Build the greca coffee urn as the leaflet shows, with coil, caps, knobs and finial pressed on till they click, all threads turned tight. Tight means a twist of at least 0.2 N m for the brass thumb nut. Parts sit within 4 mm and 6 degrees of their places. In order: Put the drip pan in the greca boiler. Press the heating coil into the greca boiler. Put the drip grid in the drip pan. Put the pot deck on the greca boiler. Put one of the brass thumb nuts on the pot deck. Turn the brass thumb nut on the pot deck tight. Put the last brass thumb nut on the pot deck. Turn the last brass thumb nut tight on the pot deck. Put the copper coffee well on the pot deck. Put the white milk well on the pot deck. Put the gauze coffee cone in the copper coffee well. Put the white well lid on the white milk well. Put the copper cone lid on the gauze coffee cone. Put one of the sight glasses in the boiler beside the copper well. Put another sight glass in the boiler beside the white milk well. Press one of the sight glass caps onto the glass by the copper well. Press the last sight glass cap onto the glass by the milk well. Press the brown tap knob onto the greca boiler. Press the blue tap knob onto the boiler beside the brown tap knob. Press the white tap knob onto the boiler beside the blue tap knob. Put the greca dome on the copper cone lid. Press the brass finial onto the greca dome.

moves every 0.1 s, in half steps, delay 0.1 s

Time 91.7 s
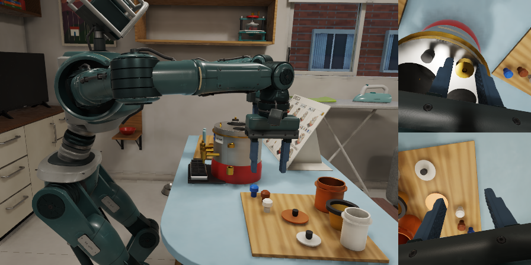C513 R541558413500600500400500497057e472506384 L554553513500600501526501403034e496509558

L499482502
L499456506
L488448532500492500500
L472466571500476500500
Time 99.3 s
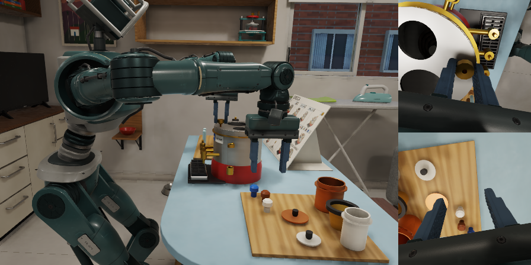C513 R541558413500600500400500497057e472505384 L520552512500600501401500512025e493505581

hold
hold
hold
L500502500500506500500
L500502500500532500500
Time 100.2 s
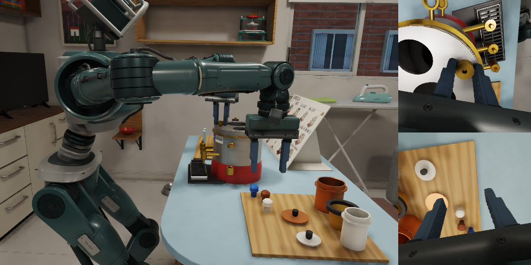C513 R541558413500600500400500497057e472505384 L520553512500600501414499550025e493507581

L500502500500604500500
L500502500498604499500
L498502499498602499500
L500502500500604500500
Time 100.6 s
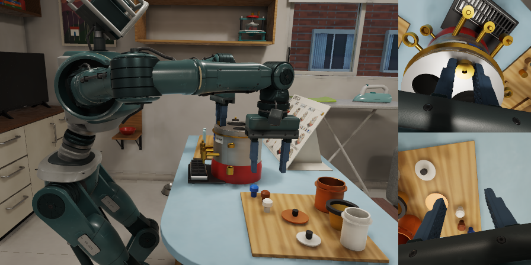C513 R541558413500600500400500497057e472505384 L520553512500600501473499596025e493508581

L500502500500604500500e500500500
L500502500500604500500
L500502500500602500500
L500502500500602500500
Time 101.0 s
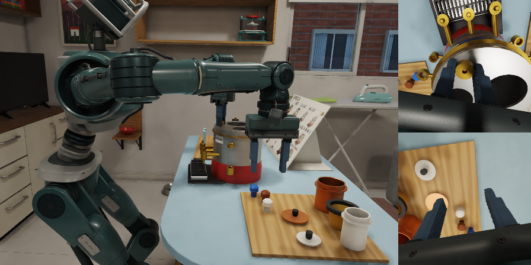C513 R541558413500600500400500497057e472505384 L520553512500600501548499588025e493509581

L500500500500604500500
L500500500500604500500e500502500
L500500500500604500500
L500500500500604500500
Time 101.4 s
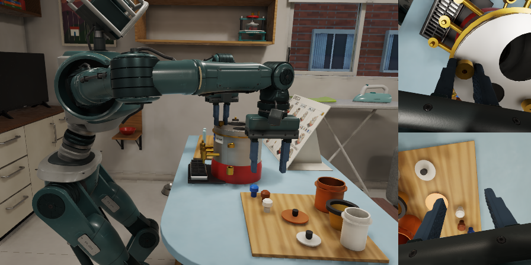C513 R541558413500600500400500497057e472505384 L520553512500600501596499529025e493510580

L500500500500604500500e500500500
L500500500500604500500
L500500500500602500500
L500500500500602500500
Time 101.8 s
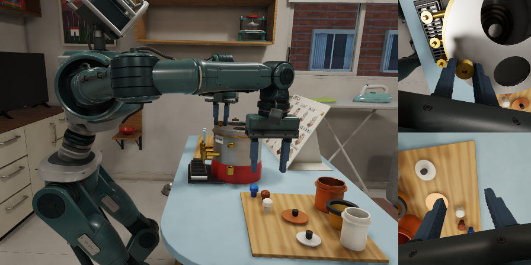C513 R541558413500600500400500497057e472505384 L520553512500600501589500454025e493510580

L500500500500602500500
L500500500500604500500e500500500
L500500500500604500500
L500500500500604500500
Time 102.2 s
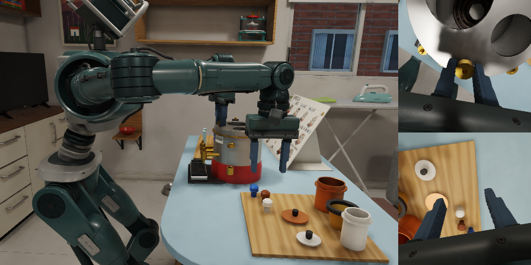C513 R541558413500600500400500497057e472505384 L520553512501600501531501405025e493512580

L500500500500602500500
L500500500500602500500e500500500
L500500500500602500500
L500500500499594502500
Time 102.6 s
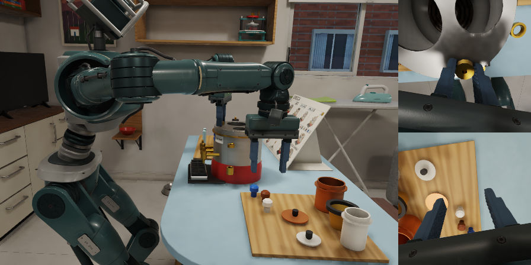C513 R541558413500600500400500497057e472505384 L520553512501600501457501410025e493512580

L500500500499578502500
L500500500500546500500
hold
hold
